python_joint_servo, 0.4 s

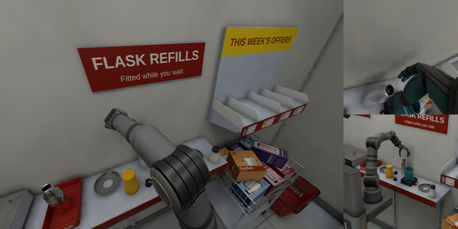R joints -32 14 -17 90 -33 67 81, 516 45 199, 0 0 -100, 58 -81 0, 50, tips 13 8 105, 18 70 106, 3 71 105. Torso joints 520. Base. Camera 20 120 653, 75 -37 -54, -44 -90 0
arm.servo_j([-0.560, 0.245, -0.297, 1.570, -0.581, 1.166, 1.419])
arm.gripper.move(0.050)
arm.move_thumb(0.013, 0.008, 0.105)
arm.move_index(0.018, 0.070, 0.106)
arm.move_middle(0.003, 0.071, 0.105)
torso.move(0.520)
base.move(0.000, 0.000, 0.000)

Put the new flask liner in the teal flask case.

arm.servo_j([-0.565, 0.276, -0.300, 1.682, -0.610, 1.050, 1.508])
arm.move_thumb(0.013, 0.007, 0.105)
arm.move_middle(0.003, 0.071, 0.106)
